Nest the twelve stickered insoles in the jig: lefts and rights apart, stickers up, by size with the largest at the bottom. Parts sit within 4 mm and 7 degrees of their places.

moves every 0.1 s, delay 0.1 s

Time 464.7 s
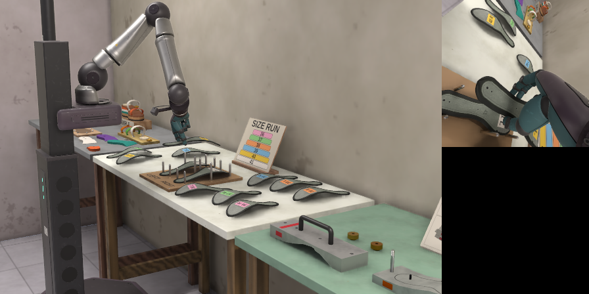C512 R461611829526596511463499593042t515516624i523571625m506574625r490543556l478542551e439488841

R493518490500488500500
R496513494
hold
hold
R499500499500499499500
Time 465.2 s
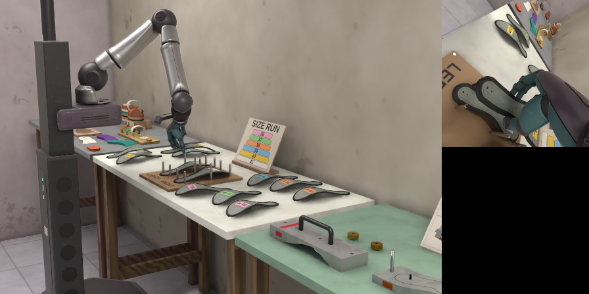C512 R458617825523596516448498586042t515516624i523571625m506574625r490543556l478542551e444494838

hold
R499499500
hold
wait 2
R498504500500500498500t500523496i499490498m500488496
R496510500500500497500t499520496i500491498m500490496
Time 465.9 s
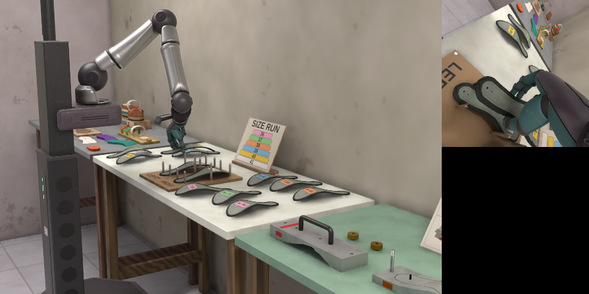C512 R458618825524596516448499585042t515516624i523571625m506574625r490543556l478542551e444494838

R496517500500500496500t499518497i500492499m500491497
R497521500t500516498i500493499
R498524499t501515498i499494499m500491497
R498526499m500492497
R498529500501500499500t502515498i499495499
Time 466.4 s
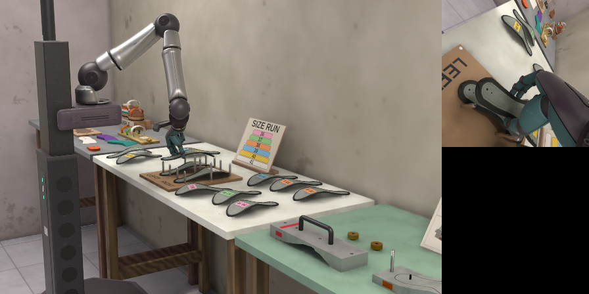C512 R457625825527595516448501585042t513515624i524571626m507574625r490543556l478542551e447498837

R499531500t502514498
R499526499t501514498m499493498
R499517500t500510499i500496499m499495498
R499509499t500504500i500499500m500498500
R499505500t500499500i500501500m501501500
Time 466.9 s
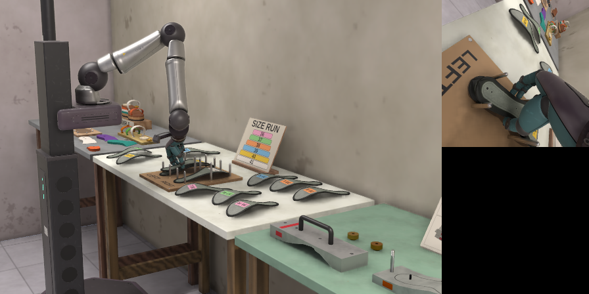C512 R457635825528595517448500585043t514515624i524571625m506574625r490543556l478542551e452507834

Rt500497500i500503500m501503500
Rt500495500i500505500m500505500
Rt500493500i500512500m499508500r500498504l501498503
Rt500498500i500509500m499506500l501497504
Rt501501500r500498507l500499503
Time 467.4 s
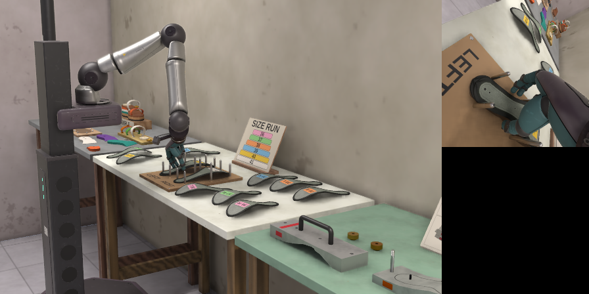C512 R457636825528595517448500585058t514508625i524581626m507582625r490542558l478541553e453508834

Rr500500504l501498503
Rr500500504l501498503
R499498500l501499503
R499491500r500500502
R499482500r500500502l500500501
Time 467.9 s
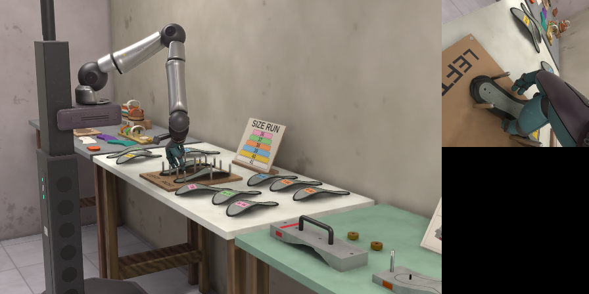C512 R457635825528595517448500585059t515510625i524584626m506583625r490541564l479538558e453508834

R499470500l500500501
R497463503499499500500
R490465515498499501500l500501501
R482473531496498501500
R473483547495498502500
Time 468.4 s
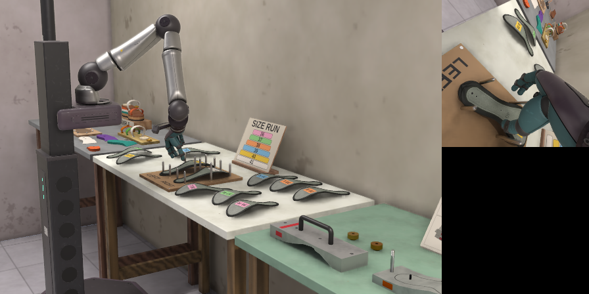C512 R456624827528595516447501585059t515510625i524584626m506583625r490541566l478539559e448499837

R467490557495497502500
R463496563496496503500
R462500564497495504500
R462503565498495506500
R462505565498495508500e477496540
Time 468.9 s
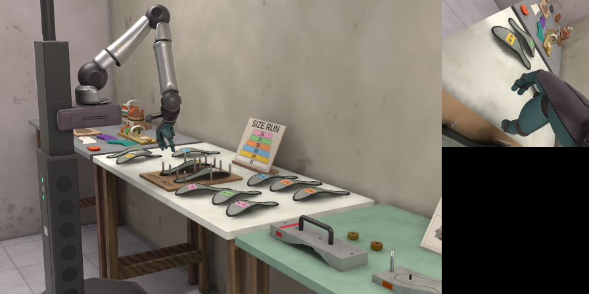C512 R444622848524597511443504582059t515510625i524584626m506583625r490541566l478539560e437490851

R463506565497495511500
R464507565496495513500
R464509565494495515500
R465511565492496517500
R465513564489496518500
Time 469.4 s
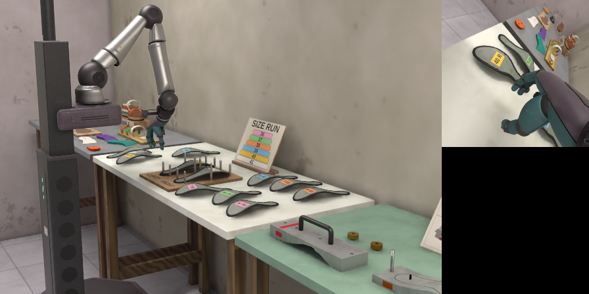C512 R430625873508599507438499578059t515510625i524584626m506583625r490541566l478539560e428489866

R467515562487496519500
R470516555486496517500
R475517547487497515500
R481516534490498511500
R488515521493499507500
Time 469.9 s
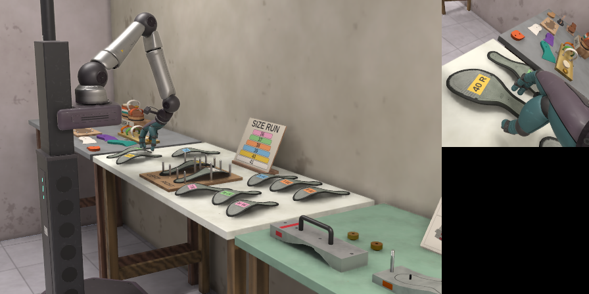C512 R417631895485598490434498575059t515510625i524584626m506583625r490541566l478539560e420497883

R494510510
R497506504
hold
hold
hold
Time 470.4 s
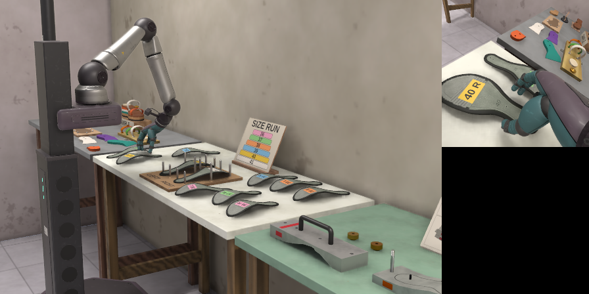C512 R415634899481597485434499575059t515510625i524584626m506583625r490541566l478539560e419502888

R500499499
hold
hold
hold
R501499498
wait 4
R500507499
R500514499
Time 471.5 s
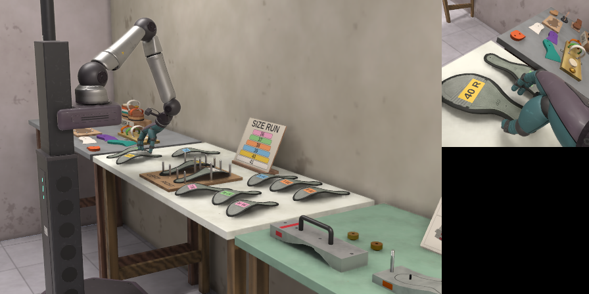C512 R415634899481597485434499575059t515510625i524584626m506583625r490541566l478539560e419502888

R500518499
R499516498t500505500i500495500m500495501
R499511498
R499507498i500495500m500495500
Rt500504500i500495500m500494500
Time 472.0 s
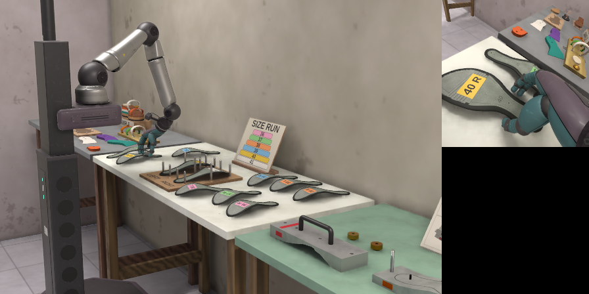C512 R415639899481597485434499575051t515513625i524580626m506580626r490541566l478539560e422507890

Rt500504500i500495500m500494500
Rt500499500i500499500m500495500
R500500499t500501500i500498500m500499500
Rt500511498i499494499m500496498r500500499l501500499
Rt501522496i499489498m500492497r500500497l501500497
Rt502527494i498486497m500488496
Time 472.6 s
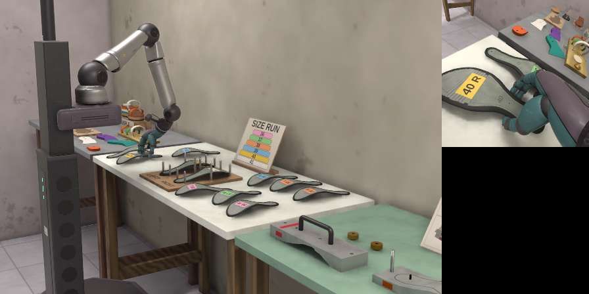C512 R415640899481597485434498575045t515515625i524576626m506574625r490541566l479539559e422507890

Rr500500497l501500497
Rt502527494i499485497m499487496r500500497
Rl500500498
R499500499r500500497l500500498
hold
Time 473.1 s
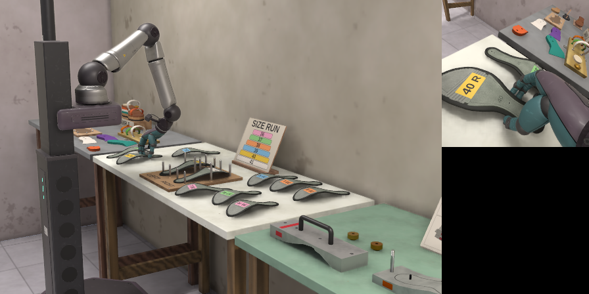C512 R415640899481597485434499575042t515517624i524575625m506573625r490541561l479539555e422507890

Rr500501497l500501498
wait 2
R499491499t503527493r500501498l500501499
R499481498
R501465496500502500500
R504453492500505500500
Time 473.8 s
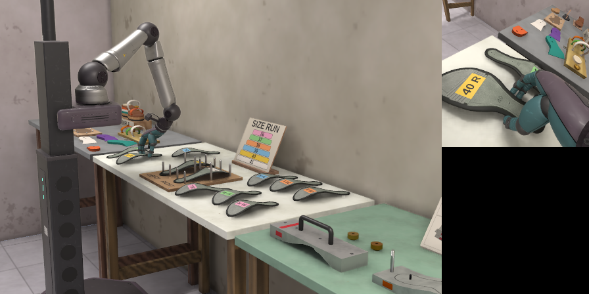C512 R415639899481597485434499575042t515517624i524575625m506573625r490542557l478541552e421506890

R508450485500512500500
R511454478500518501500
R514462473500523501500
R516470471500525501500
R517476470499526501500
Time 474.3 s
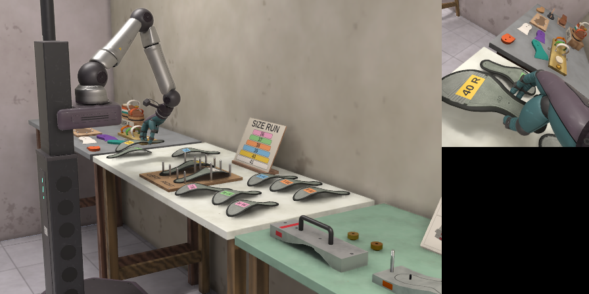C512 R418622894479597488446498584042t515517624i524575625m506572625r490542556l478541552e417491881

R517480470499527501500
R517483469500527500500
R517485469500527500500
R516487469500527500500
R516489469500527501500
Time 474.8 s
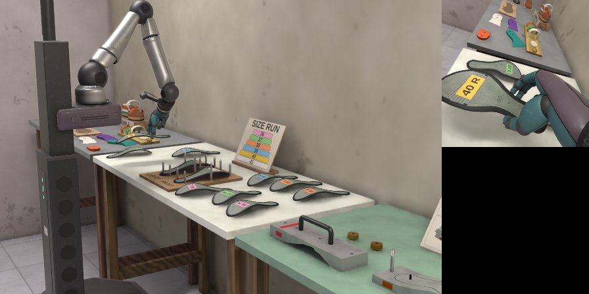C512 R424614883475597496479498598042t515517624i524575625m506572625r490542556l478541552e418484870

R516490469500526501500
R516491469500526501500
R517491469500526500500
R516491469500527500500
R516492469500527500500
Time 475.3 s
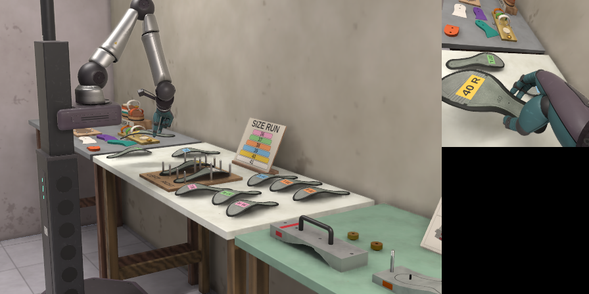C512 R431610872475597505514498599042t515517624i524575625m506572625r490542556l478541552e421480862

R516493469500527500500
R516494469500527500500t504527494m500488497r499501499l500501499
R516495469500527500500
R515495469500527501500
R515496470500526501500e504499489
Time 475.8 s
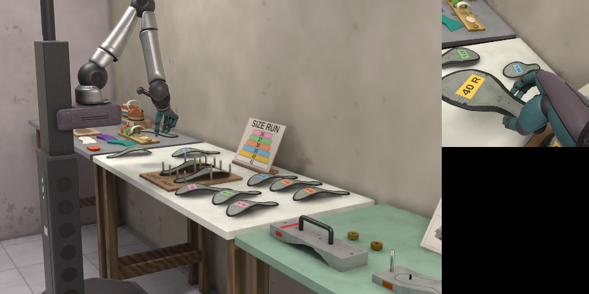C512 R438608861478597514548498588042t516517624i524575625m507572625r490543556l478542551e422478855

R515496470500526501500e503499491
R515496470500526500500
R515496469500527500500
R515497469500527500500
R515498469500527500500
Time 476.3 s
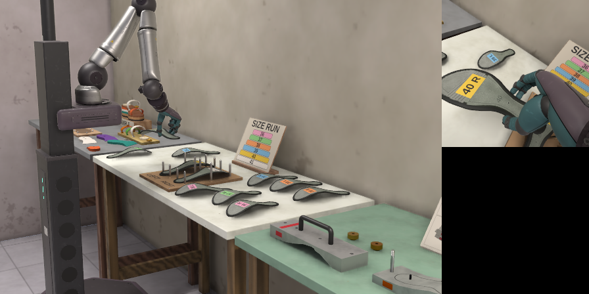C512 R444607850483596521575499566042t516517624i524575625m507572625r489543556l478542551e424478850

R515498470500527500500
R515498470500527500500
R515498470500527500500
R515499470500527500500
R515500470500527500500
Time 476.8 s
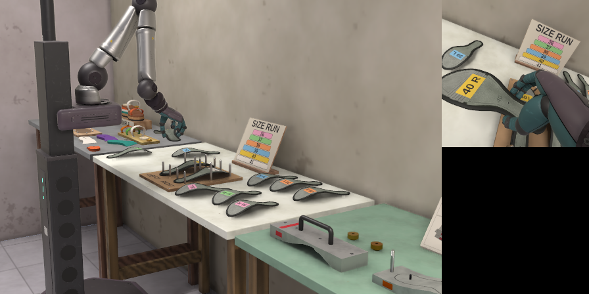C512 R450606839492596526594499535042t516517624i524575625m507572625r489543556l478542551e425477847

R515500471500527500500
R515500471500527500500t501527493
R515501471500527500500e505504502
R514501471500527500500e505506504
R514502471500526499500e506506505
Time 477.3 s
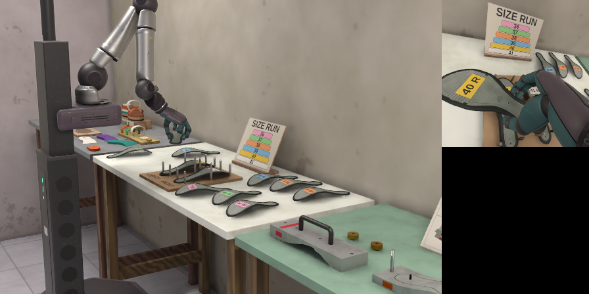C512 R457606828501596527600499500042t516517624i524575625m507572625r489543556l478542551e426478845

R514502471500527499500e505506505
R515502471500527499500e505506505
R515503471500527500500e505506506
R515504471500527500500e506508507
R515505471500527500500e507509509
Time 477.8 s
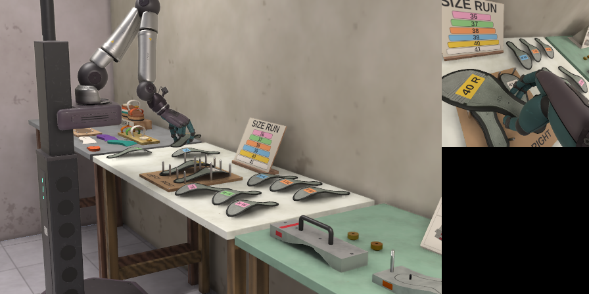C512 R463607817511596525594499465042t515517624i524575625m507572625r489543556l478542551e428480847

R515506471500527499500e508511510
R515507472500527499500e510513511
R515509472500527499500e512515512
R515510472500526499500e513517513
R514514473500525500500e516521514
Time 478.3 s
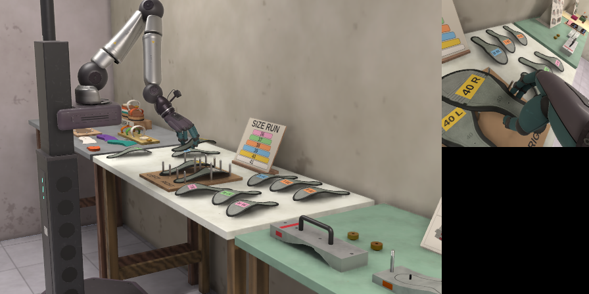C512 R470610805520596520575498434042t515517624i524575625m507572625r489543556l478542551e431484850

R513516476500523500500e517524514
R510517481500518500500e517524512
R506516487500513499500
R502512493
hold
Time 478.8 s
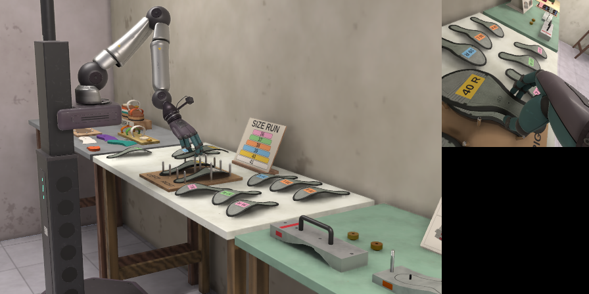C512 R475616797525596514554498416042t515517624i524575625m507572625r489543556l478542551e438492855

hold
hold
hold
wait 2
R499505499t503523495i499488498m499490497
R499511500501500501500t502520496i499490498m499491497
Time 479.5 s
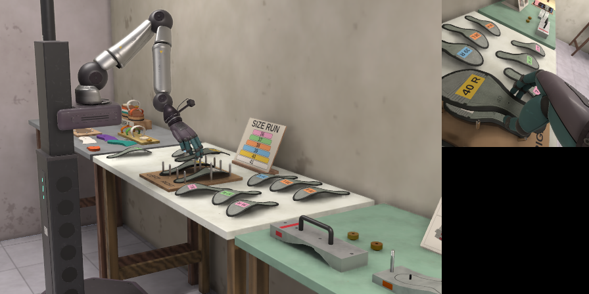C512 R475618796526596513552498414042t515517624i524575625m507572625r489543556l478542551e439494856

R499517500t502518497i499491499m499492498
R499521500t501516497m499493498
R499523499t501515498i500492499m500494499
R498526499
R499528500t501514498
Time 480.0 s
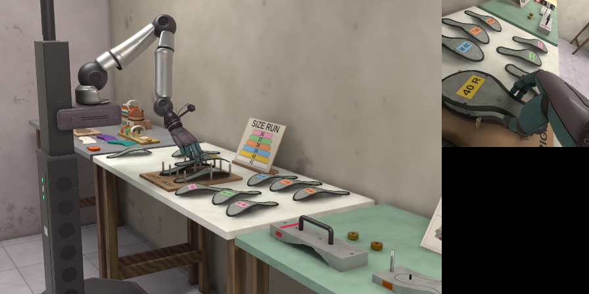C512 R475624796524596514552499414043t516516624i524576626m506572625r489543556l478542551e443500856

R499530499
R499524500i499493499
R499517500t501510499i499495499m499496499
R499509500t500503500i500498500m500499500
R499505499t500499500i500501500m500501500e502508505
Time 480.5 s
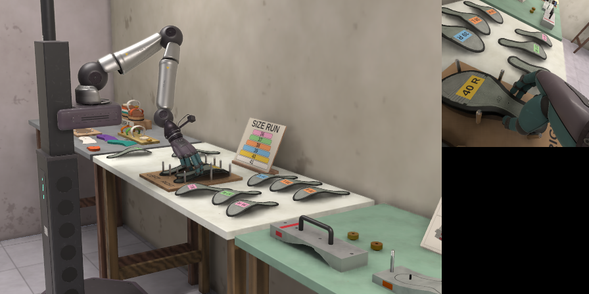C512 R475634796524596514552499414043t516516624i524576626m506573626r489543556l478542551e449510856

Rt500497500i500503500m500503500e501505504
Rt500496500i500505500m500505500
Rt500493500i500507500m500510500r500498504l501498503
Rt500497500m500508500r500499504l501497505
Ri500502500r500498507l500499503
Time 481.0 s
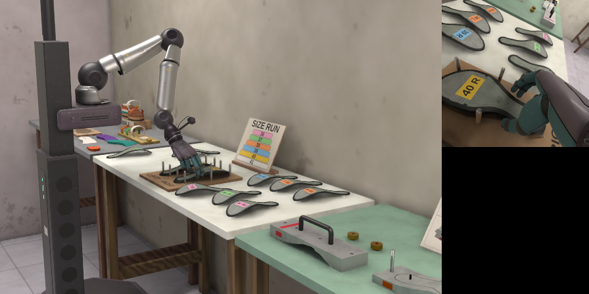C512 R475635796525596514552499414055t516510625i524581626m506579626r490542557l478542551e450513857

Rt500501500l501499505
Rr500500504
Rr500500502l501499504
R499500500r500500502
hold
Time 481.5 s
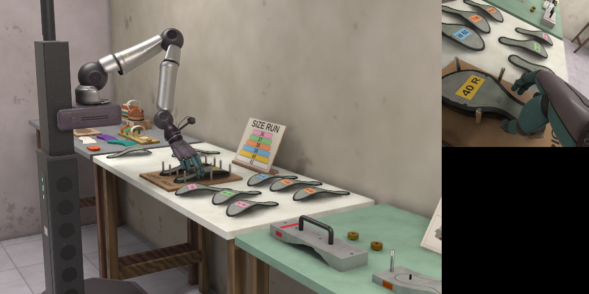C512 R475635796525596514552499414059t515510625i524583626m506584626r490540565l479539559e450513857

hold
R499491500
R499481501
R499466502499500500500
R499456507
R499455523497502498500
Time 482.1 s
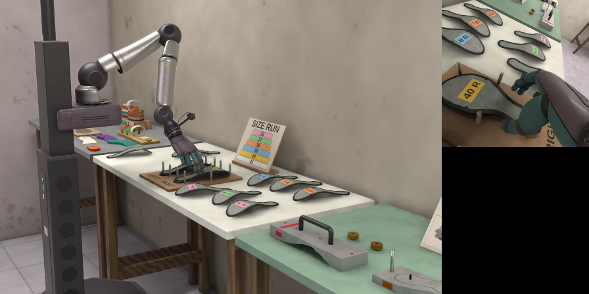C512 R475629796525596513552499414059t515510625i524583626m506584626r490540566l479539560e447508857

R499459541495503496500
R499468560494504494500
R500476571494505493500e423510597
R499483576496504492500e415521594
R500488578499503493500e409529584
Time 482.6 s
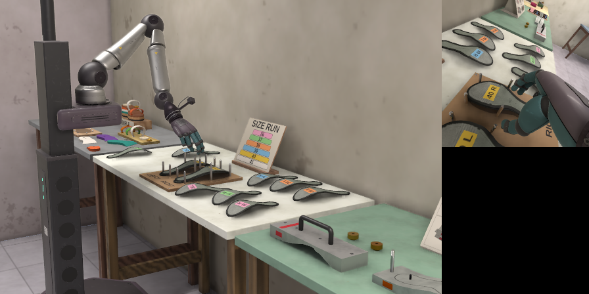C512 R475616814530595506547490412059t515510625i524583626m506584626r490540566l479539560e428499878

R500492579502502494500e408530568
R501494579503502495500
R501496579504502497500
R502498579505501500500e429526528
R502501579506501504500
